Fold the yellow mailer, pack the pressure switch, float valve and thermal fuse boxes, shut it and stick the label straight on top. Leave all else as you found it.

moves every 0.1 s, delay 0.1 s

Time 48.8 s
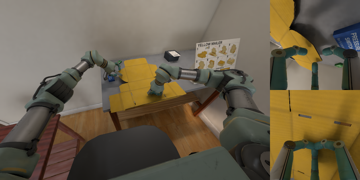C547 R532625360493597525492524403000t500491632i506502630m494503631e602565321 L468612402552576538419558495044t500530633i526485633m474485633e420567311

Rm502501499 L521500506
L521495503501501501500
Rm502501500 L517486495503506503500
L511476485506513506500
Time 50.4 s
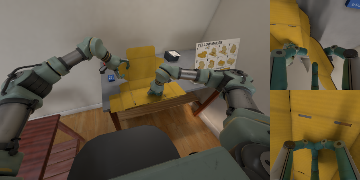C547 R532625360493597525491524403000t500491632i506502630m494503631e602565321 L481590376552581528429523566045t500531633i526485633m474485633e407555307

L509490452506521509500t500499499
L509494452506521509500
L509499452506521508500t500498499
L508502455505520508500
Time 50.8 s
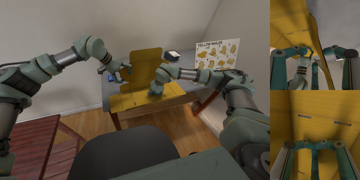C547 R532625360493597525492524403000t500491632i506502630m494503631e602565321 L485587358548585522448508585045t500531633i526485633m474485633e400549304

L505502468503514505500
L502500486501506502500t500498499
L498499511498495498500
L495497530495487495500t500498499
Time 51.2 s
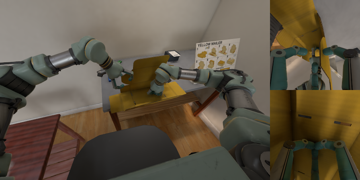C547 R532625360493597525492524403000t500491632i506502630m494503631e602565321 L486588350547586519458503591045t500531633i526485633m474485633e399548303

Rt500502500 L492498543494481493500
L491499546494479491500
L491503546494479491500
Ri500501501 L491507545494479491500
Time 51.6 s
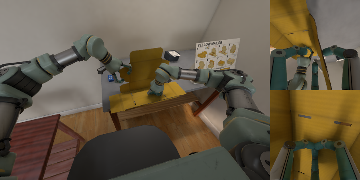C547 R532625360494597525492524403000t500491632i507503630m494504631e602565321 L483587367550583523438515577044t500530632i526485633m474485633e403551305

Rt500501499 L491510541493479491500
L491510536493479491500
L490510530493479492500
L491509525493481493500
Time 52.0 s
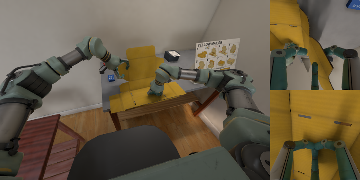C547 R532625360494597525492524403000t500491631i507502630m494503631e602565321 L480591380552580528424529558044t500529632i526485633m474485633e408555308

L493506516495487495500t500500501
Rt500502500
L499500501500498499500
hold
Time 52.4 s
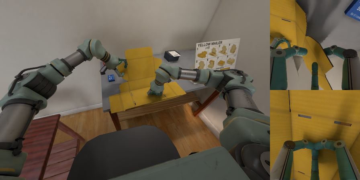C547 R532625360494597525492524403000t500491632i507502630m494503631e602565321 L478593384553579531419535548044t500530633i526485633m474485633e409557308

hold
L496503507497493497500t500501500
L492506514494487495500
L485509517491481492500
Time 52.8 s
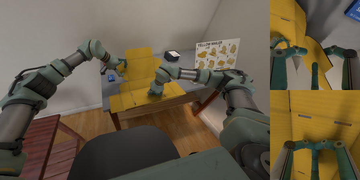C547 R532625360494597525492524403000t500491632i507503630m494504631e602565321 L478594386553579532418537544045t500530633i526485633m474485633e409557308

L481509513491481492500
L479510507492481492500
L481511499494484493500
L488516480500490495500
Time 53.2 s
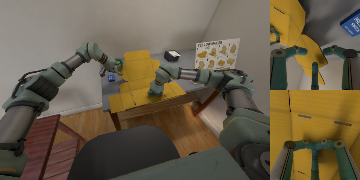C547 R532625360494597525492524403000t500491632i507503630m494504631e602565321 L471598390552577536415549518045t500531633i526485633m474485633e408561307

L495523460506497498500
L501527444510502500500
L503527441511504500500
L503519456
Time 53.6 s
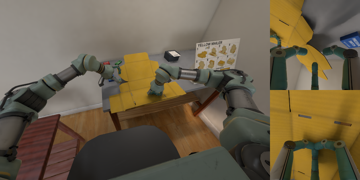C547 R532625360494597525492524403000t500491632i507503630m494504631e602565321 L470605378553574543415549519045t500531633i526485633m474485633e396569300

L502510476504502499500
hold
L501500499500501500500
hold
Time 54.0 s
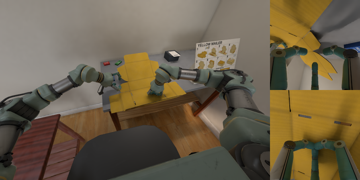C547 R532625360494597525492524403000t500491632i507502630m494504631e602565321 L470609369554571546416549524045t500531633i526485633m474485633e389575293

hold
L502509503
L505518507
L507527509
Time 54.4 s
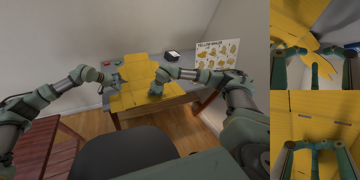C547 R532625360494597525492524403000t500491632i507502630m494504631e602565321 L470610370554571545416549524045t500531633i526485633m474485633e389575294

L509526510
L518517510
L529506509501499501500
L528492501501498504500
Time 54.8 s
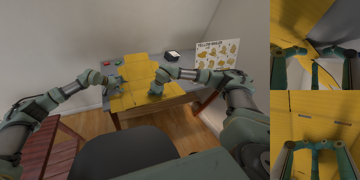C547 R532625360494597525492524403000t500491632i507502630m494504631e602565321 L476619374554571545416549524045t500531633i526485633m474485633e396581297

L520484490501496508500
L512480481500496510500
L512482477499495510500
L515483478498496509500t500499499
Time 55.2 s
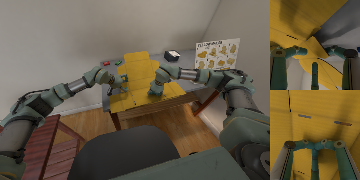C547 R532625360494597525492524403000t500491632i507503630m494504631e602565321 L482613369545576547411540520045t500531633i526485633m474485633e399575300

L518485480498496508500t500498499
L522485485498497507500
Rm502500500 L524486490498498506500t500498499
Ri499501501 L526488498499498505500e527481516
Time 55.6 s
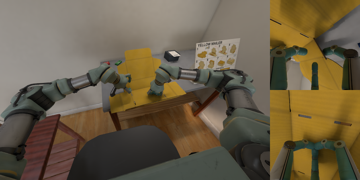C547 R532625360494597525492524403000t500491632i507503630m494504631e602565321 L489609364536580547407532516045t500531633i526485633m474485633e405568305

L526491506499498504500
L526495513499498504500
L524499517499498504500t500498499
L522502519499499504500
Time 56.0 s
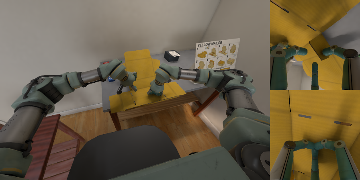C547 R532625360493597525492524403000t500491632i507502630m494504631e602565321 L496607366531583547405528513045t500530633i526485633m474485633e413564309

L520505520499499503500
L519510520499499503500
L517514519499498503500
L515517517499498503500
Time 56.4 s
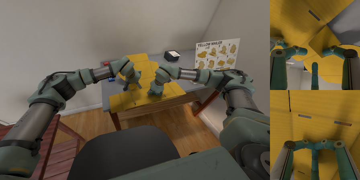C547 R532625360493597525492524403000t500491632i507502630m494504631e602565321 L504609373527584546404525512044t500529632i526485633m474485633e424563312

L513517515
L508512510t500500501
L503504504t500501501
L494491492501500499500
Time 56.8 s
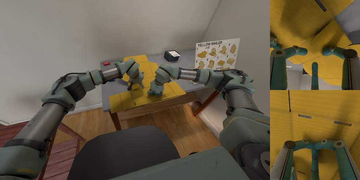C547 R532625360493597525492524403000t500491632i507502630m494504631e601565321 L508615378524585546403522510044t500529632i526485633m474485633e434565314

L488479482501501498500
L483471475502502497500
L482468473501502496500t500501501
L482469473501502496500t500501500
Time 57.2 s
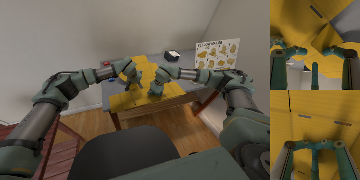C547 R532625360493597525492524403000t500491632i507502630m494504631e601565321 L504608373527584547404524512044t500530633i526485633m474485633e427563313

L483470475
L488478482500501498500
hold
hold
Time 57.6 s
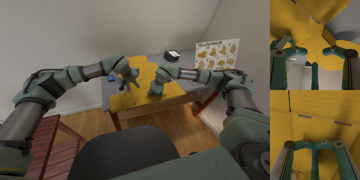C547 R532625360493597525492524403000t500491632i507502630m494504631e602565321 L499599365530583547405528513045t500531633i526485633m474485633e417558311

hold
hold
hold
L490498479499505502500
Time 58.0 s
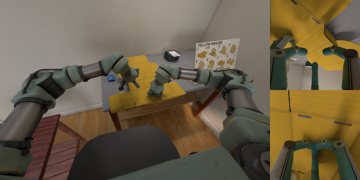C547 R532625360493597525492524403000t500491632i507502630m494504631e602565321 L499599365531583547405528513045t500531633i526485633m474485633e416558311

L481496459497511504500e472492490
L473494442495515505500e461486485
L473495438494516505500
L479501437494516504500
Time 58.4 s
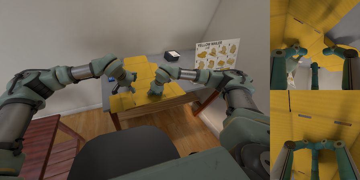C547 R532626360493597525492524403000t500491632i507502630m494504631e602565321 L493598351532586540406525524045t500531633i526485633m474485633e409556308

Rt500502499 L488508438494517504500
L499515438494517502500
L507521442494517502500
L507528459495513501500
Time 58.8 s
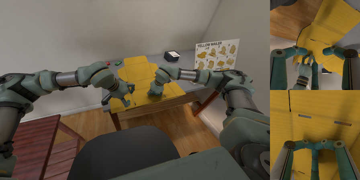C547 R532626360493597525492524403000t500491632i507502630m494504631e602565321 L489603327536589527412523542045t500531633i526485633m474485633e399557303

L504533481496509500500
L499537501
L495536512499502500500
L493522518501502500500
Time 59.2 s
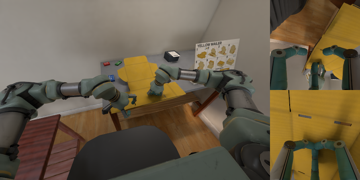C547 R532626360493597525492524403000t500491632i507502630m494504631e602565321 L490614323538590521416525548045t500531633i526485633m474485633e398564303

L492505522503504501500e495498498
L493492524505507501500
L495490526508509502500
L498491528509511502500i499500499
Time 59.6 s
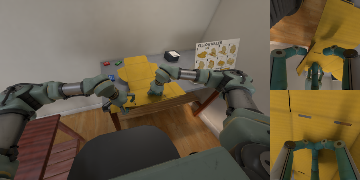C547 R532625360493597525492524403000t500491632i507502630m494504631e602565321 L488615332539590522419521555046t500531633i527484633m474485633e397564302

L501492528510512503500i499501499
L506492526510514503500
L511493523511515503500
L517493519511516504500i498502499
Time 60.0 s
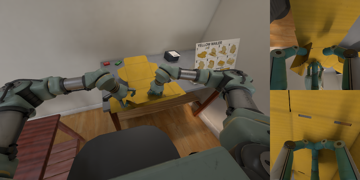C547 R532625360493597525492524403000t500491632i507502630m494504631e602565321 L489613341540588527429511569046t500531633i527484633m474485633e399561303

L520493516511517505500
L523492512510518506500
Rm502500500 L525492508509519506500
L527492502506517506500i498501499
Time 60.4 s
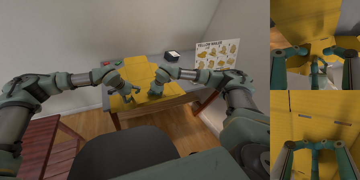C547 R532625360493597525492524403000t500491632i507502630m494504631e602565321 L496611346540587529443499582045t500531633i527485633m474485633e405559306

L528494497503515507500
L528495494500514507500i498500499
L528496492499514508500
L527499491498513507500
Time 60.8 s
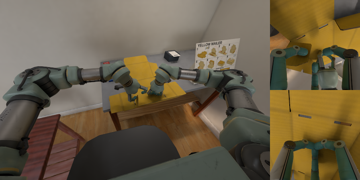C547 R532625360493597525492524403000t500491632i507502630m494504631e602565321 L505609345538589524460492591044t500531633i526486632m474485633e414554310

L526502488497512507500
L525505486496512507500i499499500
L524506485495513507500
L522507486495516505500i499499501
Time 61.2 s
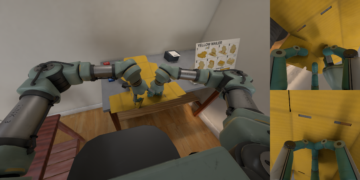C547 R532625360493597525492524403000t500491632i507502630m494504631e602565321 L514610341533593516475493597044t500531633i525486632m474485633e426551313

L519508487494517503500
L512506491495513501500i500499501
L503502496498506500500
L490495503502495497500
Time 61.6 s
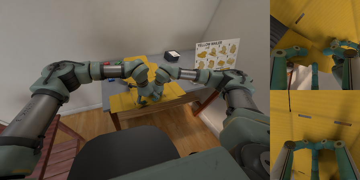C547 R532625360493597525492524403000t500491632i507502630m494504631e601565321 L520613336531595504493498600044t500531633i525485633m474485633e434551315

L479489510505487495500
Rm503500500 L472485514506481493500i501499500
L471483515506480493500
L473479511506481493500
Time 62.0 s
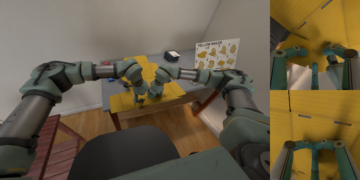C547 R532625360493597525492524403000t500491632i507502630m494503631e601565321 L514610340535593514478494597044t500531633i525485633m474485633e427551314

L475474506505484493500
L477468500505487493500i500501500
L480466496504490493500e473487490
L487475495502494495500e480488492
